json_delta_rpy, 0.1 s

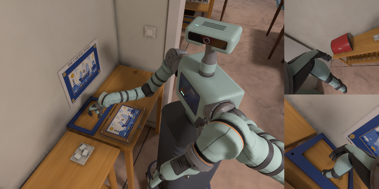R 532 -310 66, 1 0 -100, 77 -64 1, 41, tips 13 12 104, 18 66 106, 3 66 106. L 378 415 575, 0 0 -100, -100 0 0, 81, tips 13 10 103, 18 -89 104, 3 -90 105. Base. Camera 511 601 1092, -23 -68 -70, -95 31 0

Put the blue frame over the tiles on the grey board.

{"right": {"position": {"x": -11.5, "y": -4.3, "z": -2.8}}, "left": {"position": {"x": -0.4, "y": -0.3, "z": 0.2}}}
